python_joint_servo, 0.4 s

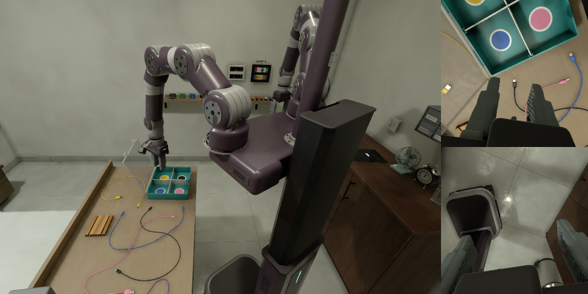R joints 38 24 29 102 0 24 -38, 343 -409 357, 0 0 -100, 0 -100 0, 94. L joints 11 53 31 82 2 14 -85, 446 263 201, 1 0 -100, -95 -31 -1, 34. Torso joints 978. Base. Camera -366 533 815, 67 -52 -53, -59 -81 4
right.servo_j([0.664, 0.424, 0.506, 1.784, 0.002, 0.428, -0.666])
right.gripper.move(0.094)
left.servo_j([0.195, 0.928, 0.540, 1.425, 0.033, 0.237, -1.486])
left.gripper.move(0.034)
torso.move(0.978)
base.move(0.000, 0.000, 0.000)

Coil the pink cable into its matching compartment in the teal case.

right.servo_j([0.663, 0.424, 0.506, 1.784, 0.001, 0.428, -0.664])
left.servo_j([0.358, 0.904, 0.612, 1.528, 0.069, 0.092, -0.837])
